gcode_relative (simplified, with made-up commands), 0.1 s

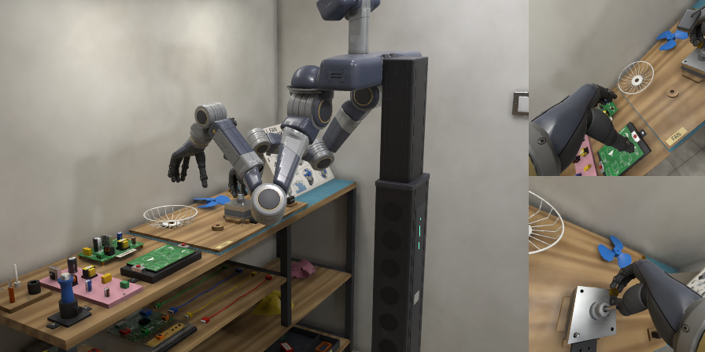R 468 17 909, 0 -1 -100, 91 -42 0, 11, tips 13 34 123, 24 60 124, 6 60 124, -10 42 56, -22 42 51. L 410 335 1041, 0 0 -100, -98 21 0, 96, tips 15 9 124, 21 -102 125, 4 -102 125, -12 -103 122, -27 -100 105. Base. Camera -680 1646 1476, 52 -82 -24, -84 -53 -2

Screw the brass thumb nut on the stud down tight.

T1 G91 G1 X0.0 Y0.0 Z0.0 A-0.3 B0.5 C10.0 S10.1
T1 M100 (thumb) -2.0 -5.2 1.1
T1 M100 (index) 1.1 2.9 1.0
T1 M100 (middle) 0.0 2.9 1.0
T2 G91 G1 X0.0 Y0.0 Z0.0 A0.0 B0.0 C0.0 S95.2
